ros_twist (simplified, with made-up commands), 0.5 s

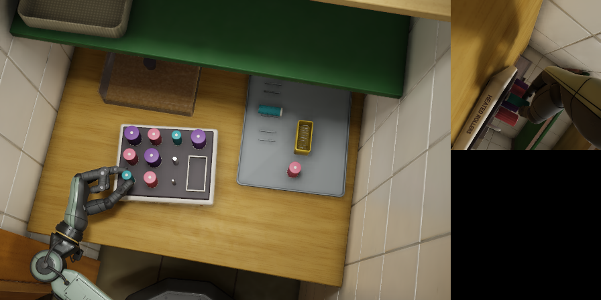R 356 355 948, 87 -49 -8, 49 87 3, 6, tips 18 39 148, 22 73 150, 8 54 76, -13 52 68. Base. Camera 261 -8 2273, 21 15 -97, 57 -82 0

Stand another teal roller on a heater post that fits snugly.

twist: {linear: {x: 0.001, y: 0.000, z: -0.001}, angular: {x: 0.00, y: 0.00, z: 0.00}}
gripper: {position: 0.006}
thumb: {thumb_x: -0.013, thumb_y: -0.070, thumb_z: 0.029}
index: {index_x: -0.010, index_y: 0.067, index_z: 0.030}
middle: {middle_x: 0.000, middle_y: 0.000, middle_z: 0.000}
ring: {ring_x: 0.000, ring_y: 0.000, ring_z: 0.000}
cmd_vel: {linear: {x: 0.000, y: 0.000}, angular: {z: 0.000}}
